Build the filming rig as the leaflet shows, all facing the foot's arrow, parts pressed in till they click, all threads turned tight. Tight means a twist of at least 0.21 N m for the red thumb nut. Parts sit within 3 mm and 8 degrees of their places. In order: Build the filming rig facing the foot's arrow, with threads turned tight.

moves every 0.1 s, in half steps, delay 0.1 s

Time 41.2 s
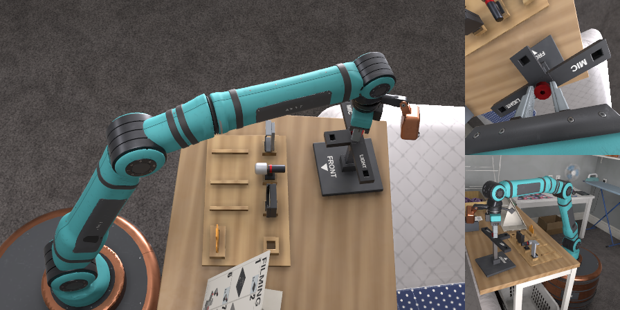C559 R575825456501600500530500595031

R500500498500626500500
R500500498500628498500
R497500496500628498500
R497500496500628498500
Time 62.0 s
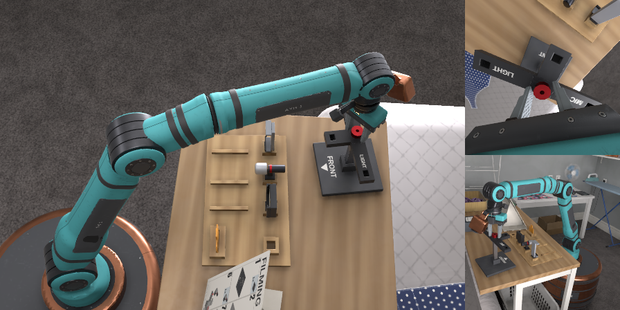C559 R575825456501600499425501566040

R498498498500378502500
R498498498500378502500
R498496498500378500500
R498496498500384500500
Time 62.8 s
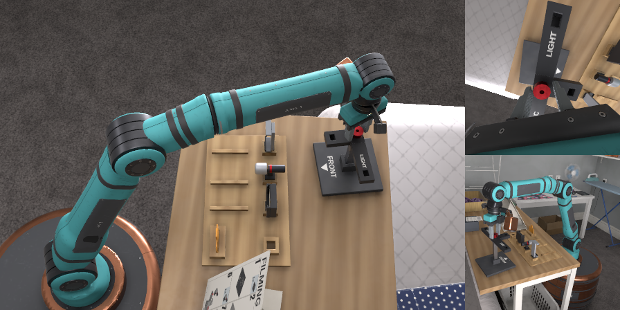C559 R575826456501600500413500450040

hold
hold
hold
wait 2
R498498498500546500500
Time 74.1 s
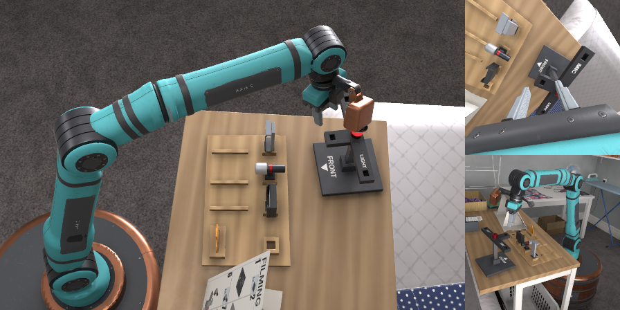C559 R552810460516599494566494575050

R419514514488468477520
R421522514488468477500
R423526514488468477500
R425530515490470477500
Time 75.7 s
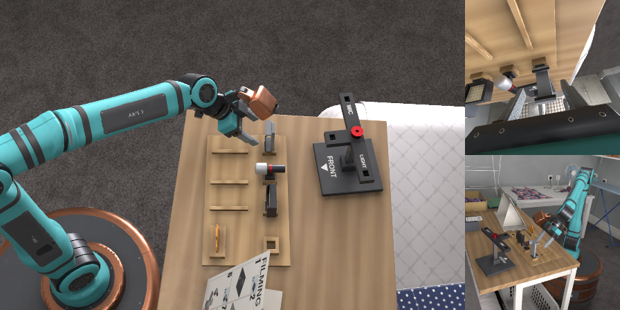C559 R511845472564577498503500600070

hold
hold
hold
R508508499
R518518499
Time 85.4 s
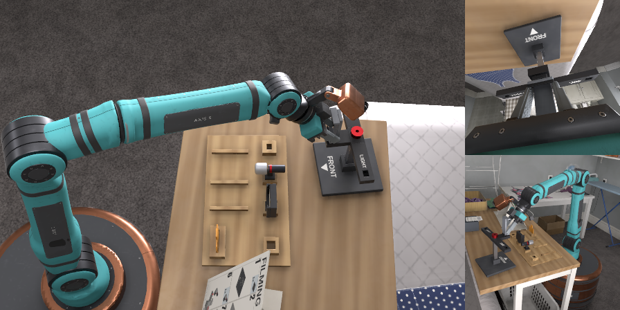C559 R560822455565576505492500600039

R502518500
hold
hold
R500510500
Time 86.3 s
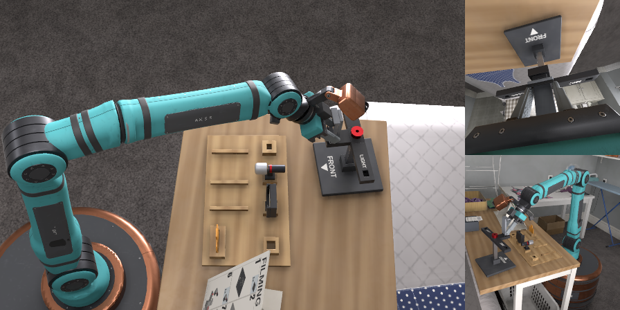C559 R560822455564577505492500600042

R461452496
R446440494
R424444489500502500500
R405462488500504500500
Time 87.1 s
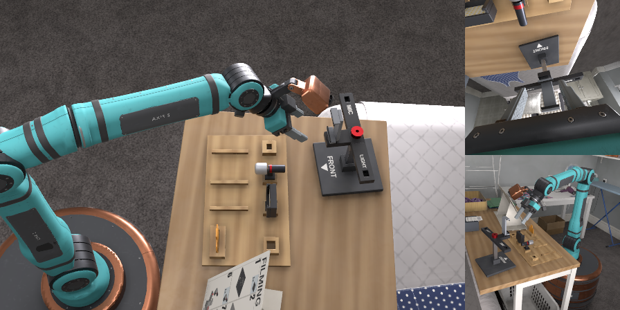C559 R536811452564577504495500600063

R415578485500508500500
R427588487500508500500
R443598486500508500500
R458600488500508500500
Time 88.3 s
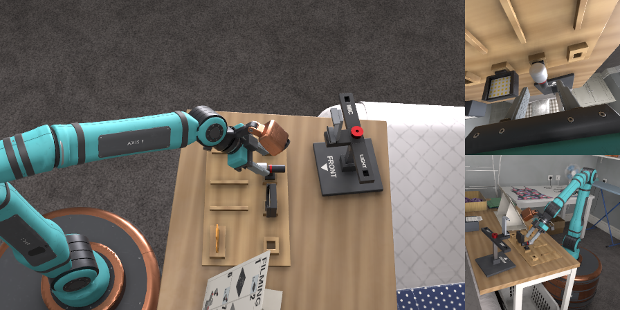C559 R517847448565576498503500600054

R506508499
R516518500
R528534498
R534540497
R534540497
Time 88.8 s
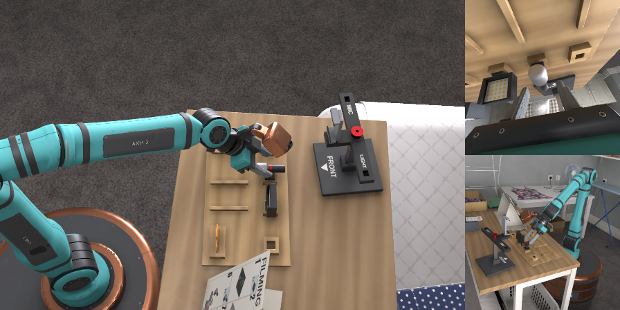C559 R520850448565576498503500600054

R528532498
R522524499
R516518500
hold
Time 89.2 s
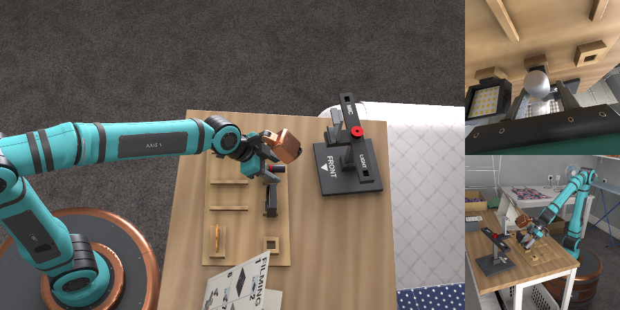C559 R526857447565576498503500600054

R502504500
hold
hold
hold
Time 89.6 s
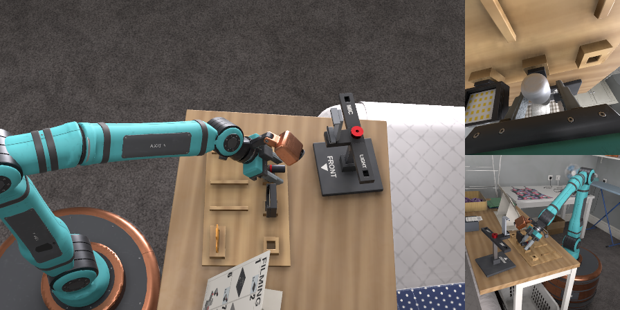C559 R527859447565576498503500600054

R500496498500502500460
R498496498500502500460
R498498500500500500460
R498498500500500500467
hold
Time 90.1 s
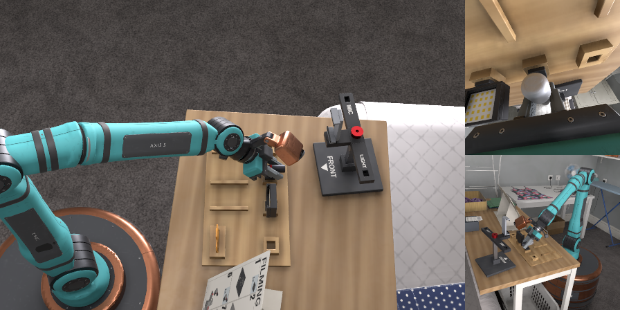C559 R527859447565576498504500600021

hold
R498492500
R498484500
R498472498
R498464498
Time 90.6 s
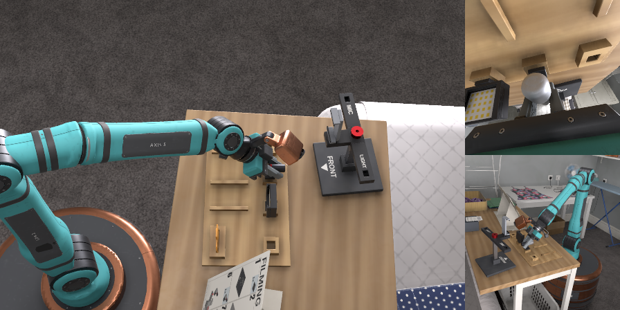C559 R527858447565576498504500600021

R498462498
R498464500
R500474500
hold
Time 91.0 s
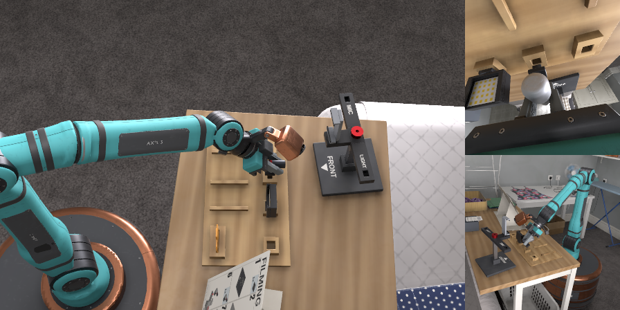C559 R527852447565576498504500600021

R498494498
hold
hold
R500480502
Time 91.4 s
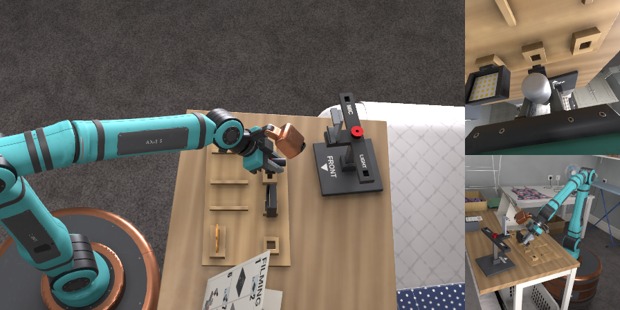C559 R527850447565576498504500600021

R505462505
R513438516500498500500
R525422529
R539412547500496500500
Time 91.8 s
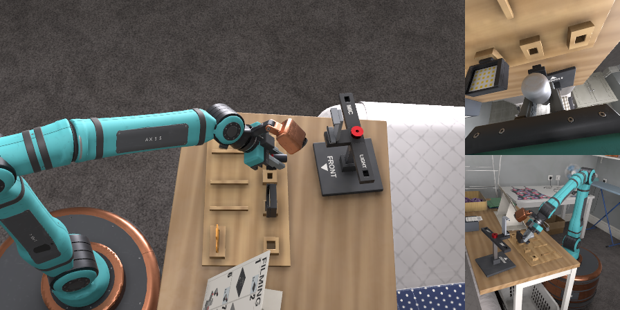C559 R528845448565576498503500600021

R549408557500496500500
R557410566500494500500
R561412570500494500500
R565414571502492498500
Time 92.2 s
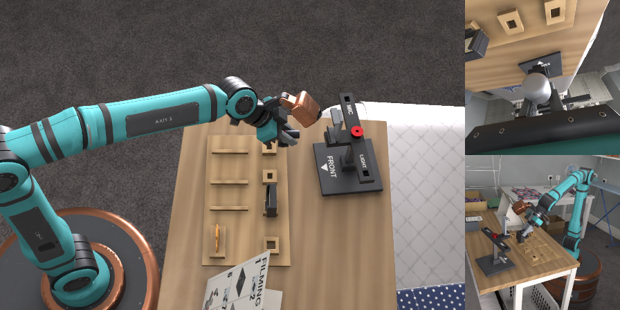C559 R537829458564577499501500600021

R569418568502492498500
R573422566
R581428565500494500500
R594444559500494500500
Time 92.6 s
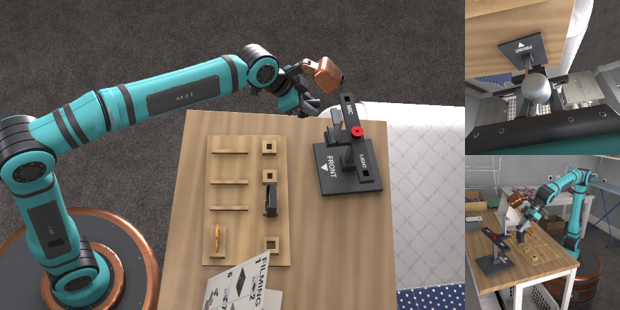C559 R550814471564577502496500600021

R605464551500492498500
R608492542502494498500
R600514535502496498500
R574532523
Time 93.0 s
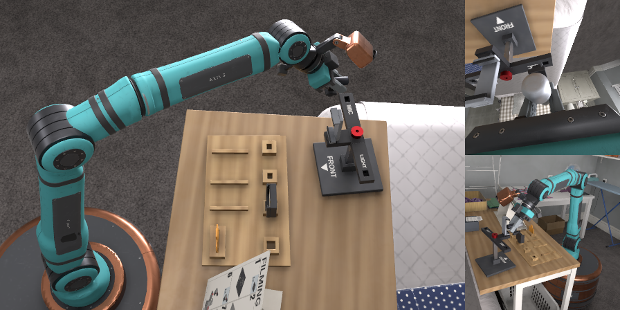C559 R568807481564577505492500600021

R545542513
R517536506
R504526501
R500514498
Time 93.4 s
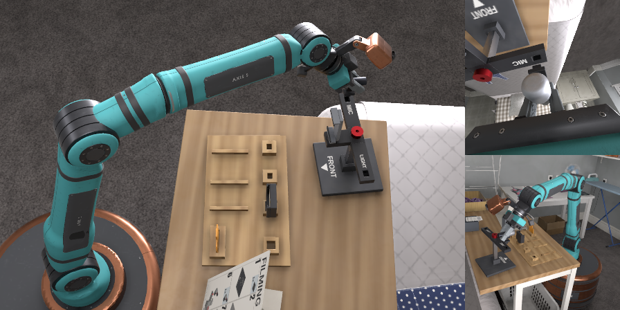C559 R579814485564576505492500600021

hold
R498500498
hold
hold
hold
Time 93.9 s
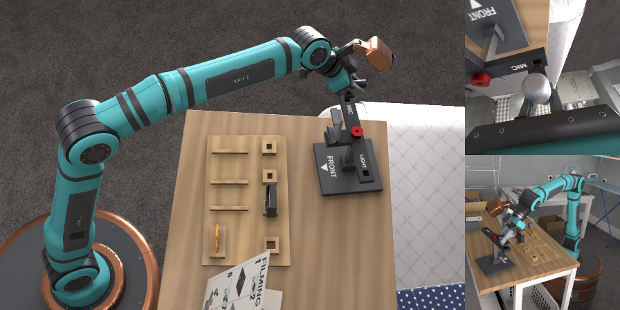C559 R579816485564576505492500600021

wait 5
R497500496
R499502496
R499506496
R498508498
R498510498
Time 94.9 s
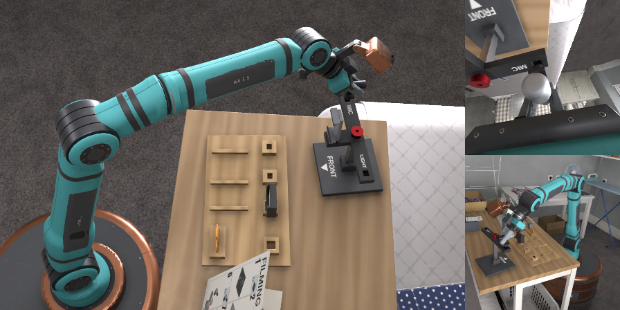C559 R579817485564576506492500600021

R498508498
R497508496
R497510496
R497510496
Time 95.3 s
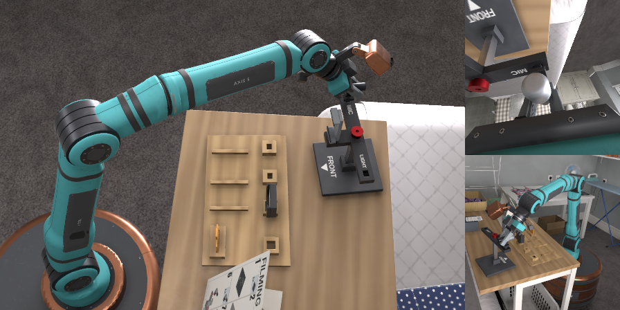C559 R579819485565576506492500600021

R500508498
R500504498
R498502498
hold
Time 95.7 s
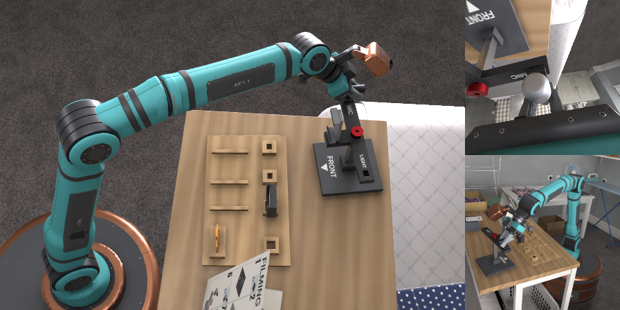C559 R579821485564576506492500600021

hold
hold
R498496498
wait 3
R498498498500500500511
hold
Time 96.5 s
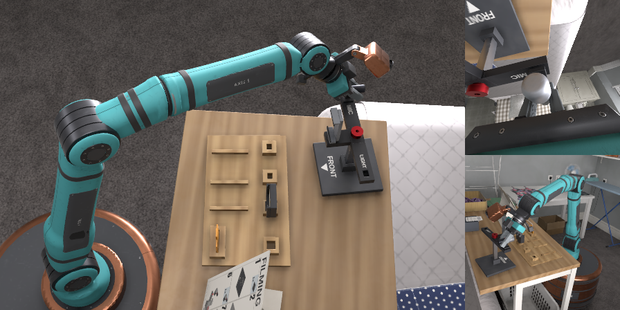C559 R579821485564576505492500600021

hold
hold
R497492496
R493482495
R485470496
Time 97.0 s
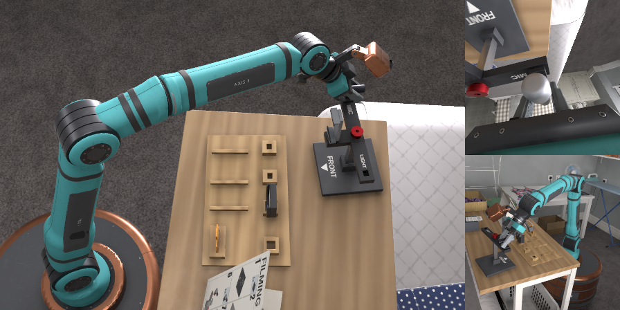C559 R579821485564576505492500600032

R477458495
R475452496
R477454495
R483464496
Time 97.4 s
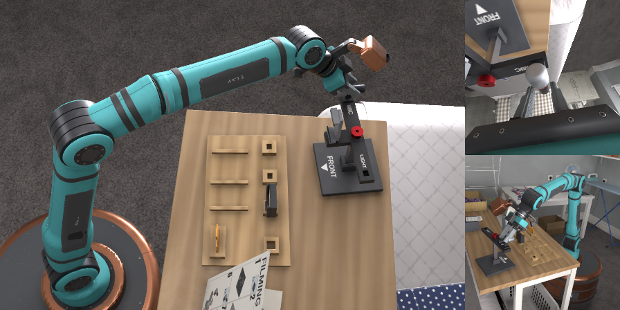C559 R575814485564576505492500600032

R490480498
hold
hold
R500496498500500500468
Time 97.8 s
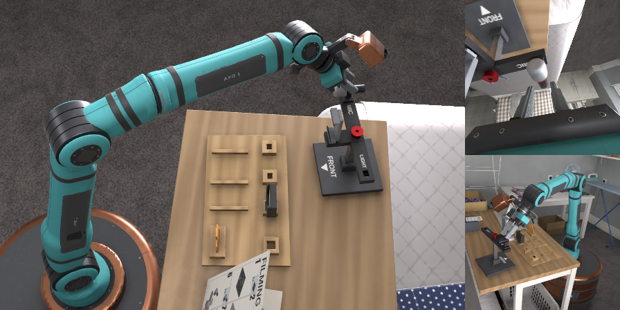C559 R574811485564576505492500600032

hold
hold
hold
R497498496
R497502496
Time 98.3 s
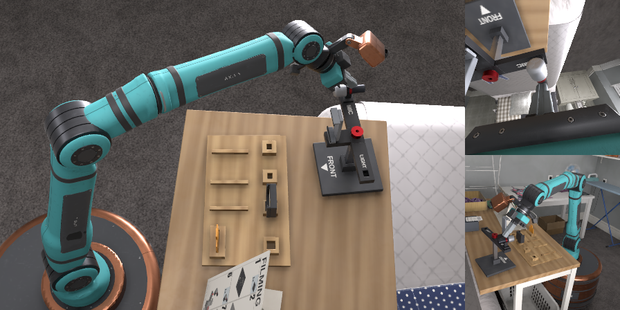C559 R574811485564576505492500600000

R497506496
R500508498
R500508498
R500508498
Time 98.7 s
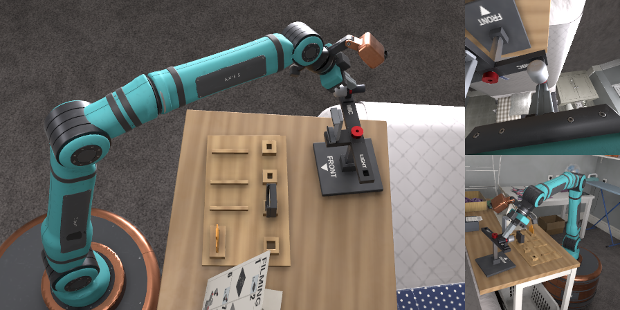C559 R574812485564576505492500600000

R500512498
R502516498
R502518500
hold
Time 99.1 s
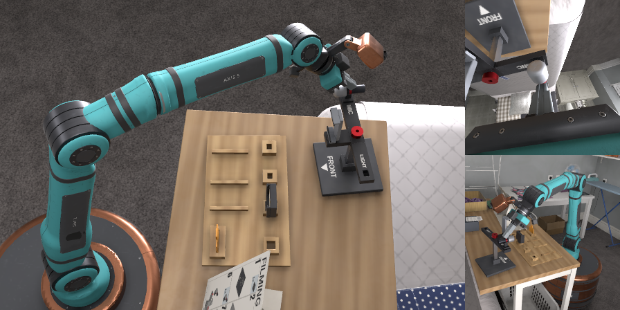C559 R574812484565576506492500600000

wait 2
R500508498
R500502498
R498494498
R495488497500500502524
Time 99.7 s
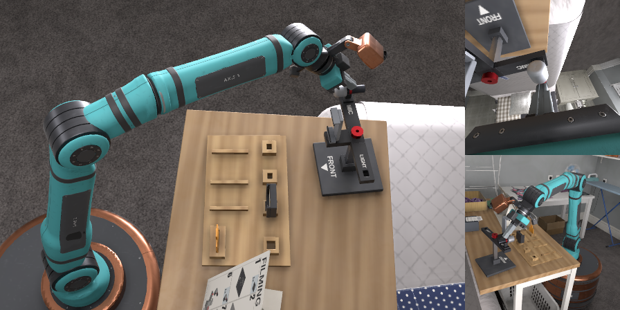C559 R574813485565576506492500600000

R485476496
R473462494
R454444493
R440432491
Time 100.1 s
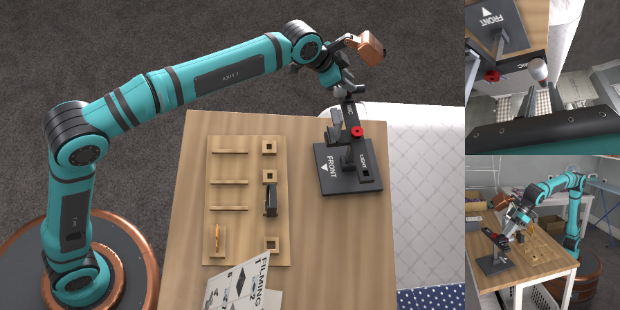C559 R572809484564577506492500600024

R418430480
R402440468
R393464451500502500500
R393488437500504500500
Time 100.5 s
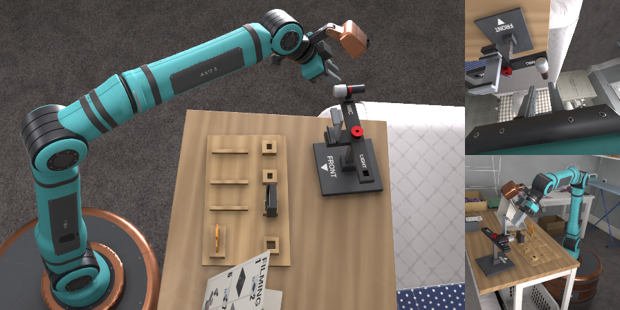C559 R559798482564576506492500600024

R401516424
R408532417500504502540
R416546412500506502540
R422554411500506502540
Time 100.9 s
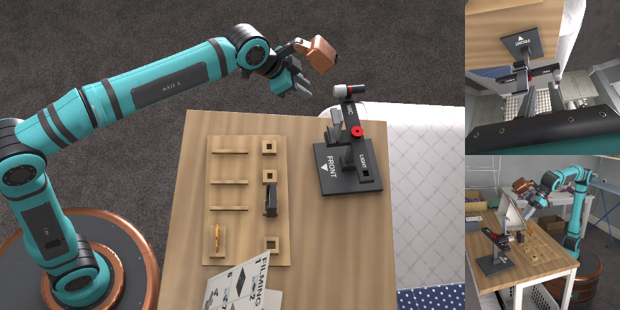C559 R540799469565576504494500600027

R428560412498506502540
R432566411498506502535
R436572413498506502500
R440576414500506500500
